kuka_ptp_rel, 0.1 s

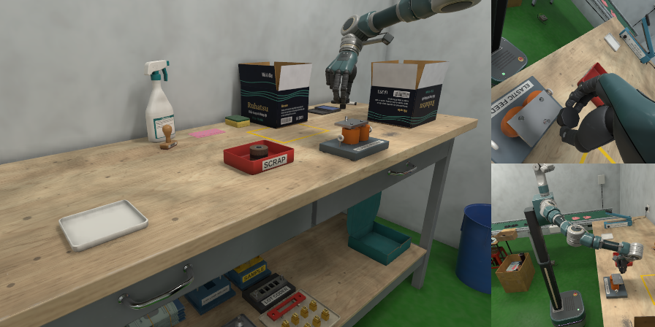R joints 55 66 -64 44 118 -95 -121, 447 -515 157, 0 1 -100, -7 100 1, 28, tips 15 26 124, 24 69 125, 6 69 125, -11 43 56, -22 42 51. Torso joints 914. Base. Camera 47 443 317, 60 -72 -35, -77 -63 -2

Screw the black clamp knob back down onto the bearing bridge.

PTP_REL {A1 0.53, A2 -0.59, A3 -0.35, A4 -0.62, A5 -1.60, A6 -1.73, A7 -3.32}
GRIP(13.3)
